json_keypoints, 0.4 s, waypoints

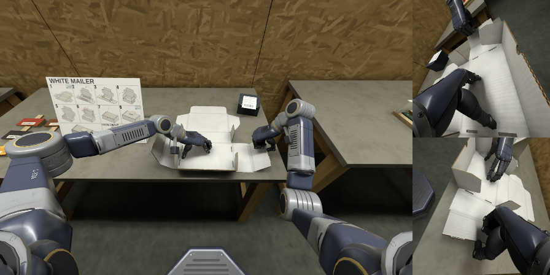R 529 -247 39, -6 -20 -98, 29 93 -21, 4, tips 15 18 110, 20 35 72, 6 40 64, -10 40 66, -21 39 60. L 530 43 13, 1 -2 -100, -29 96 -3, 96, tips 15 16 122, 21 -103 125, 3 -111 123, -13 -107 121, -28 -103 103. Base. Head 0 48. Camera 107 -3 590, 67 0 -74, 0 -100 0
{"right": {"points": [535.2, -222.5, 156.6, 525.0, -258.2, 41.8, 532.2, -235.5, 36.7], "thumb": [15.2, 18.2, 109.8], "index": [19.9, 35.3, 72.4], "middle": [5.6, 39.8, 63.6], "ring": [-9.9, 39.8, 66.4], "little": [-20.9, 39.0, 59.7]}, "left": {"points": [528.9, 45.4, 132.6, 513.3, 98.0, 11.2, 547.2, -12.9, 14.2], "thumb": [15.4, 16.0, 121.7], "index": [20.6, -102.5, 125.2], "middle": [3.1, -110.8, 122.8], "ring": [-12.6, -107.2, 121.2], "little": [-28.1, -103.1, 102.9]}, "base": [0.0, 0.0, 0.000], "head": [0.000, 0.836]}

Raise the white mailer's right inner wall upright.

{"right": {"points": [535.7, -179.8, 173.3, 528.0, -204.1, 55.6, 533.8, -185.1, 53.0], "thumb": [16.9, 24.3, 106.3], "index": [20.1, 35.6, 72.6], "middle": [5.7, 39.6, 64.4], "ring": [-10.0, 39.9, 66.6], "little": [-20.6, 39.1, 59.7]}, "left": {"points": [528.0, 46.4, 116.2, 511.0, 100.1, -3.8, 543.1, -7.9, -3.7], "thumb": [14.6, 5.8, 124.7], "index": [20.9, -102.7, 124.9], "middle": [4.2, -105.1, 125.7], "little": [-28.4, -104.2, 101.7]}, "base": [0.0, 0.1, 0.001]}
